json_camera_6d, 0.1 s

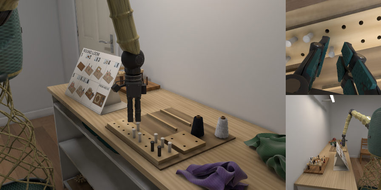R -35 82 1078, 1 94 33, -7 -33 94, 26. Base. Camera 521, -1 -95 -33
{"arm": {"position": [-0.035, 0.082, 1.078], "rotation": [-0.998, 0.032, -0.061, -0.068, -0.331, 0.941], "gripper": 0.026}, "base": [0.000, 0.000, 0.000]}

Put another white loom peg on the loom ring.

{"arm": {"position": [-0.035, 0.090, 1.081], "rotation": [-0.998, 0.032, -0.061, -0.068, -0.331, 0.941], "gripper": 0.026}, "base": [0.000, 0.000, 0.000]}
